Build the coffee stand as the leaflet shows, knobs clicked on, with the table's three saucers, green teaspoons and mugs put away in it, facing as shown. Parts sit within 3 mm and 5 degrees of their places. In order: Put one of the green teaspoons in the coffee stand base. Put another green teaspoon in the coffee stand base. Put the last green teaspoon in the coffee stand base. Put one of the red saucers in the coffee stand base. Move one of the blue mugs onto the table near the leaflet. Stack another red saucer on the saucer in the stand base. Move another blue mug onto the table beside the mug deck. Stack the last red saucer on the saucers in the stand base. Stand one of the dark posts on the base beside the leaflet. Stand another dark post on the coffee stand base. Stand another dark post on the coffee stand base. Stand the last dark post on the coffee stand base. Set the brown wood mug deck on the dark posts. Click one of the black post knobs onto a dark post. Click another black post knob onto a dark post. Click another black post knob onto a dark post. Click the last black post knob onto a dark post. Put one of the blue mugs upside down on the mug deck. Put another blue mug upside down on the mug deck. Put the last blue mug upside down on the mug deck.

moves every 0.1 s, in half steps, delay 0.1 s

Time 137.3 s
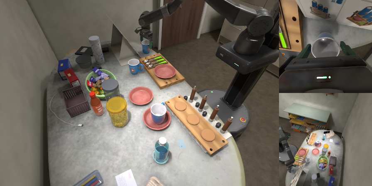C547 R508672548500600499437500578100e576562509

R505436488502500500500
R509416467506498498500
R514420449520498494500
R517444438539496491500
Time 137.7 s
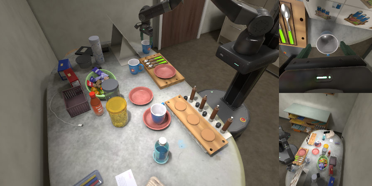C547 R509657543501600504437498577100e580550502

R518466424554490492500
R521472408558484495500
R520474396554478504460
R517478388549470510460
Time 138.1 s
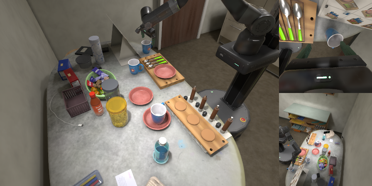C547 R513650525503591542430472565100e583540480

R517482384541464517460
R515486382532460522500
R512490379520458523460
R510494375512456523460
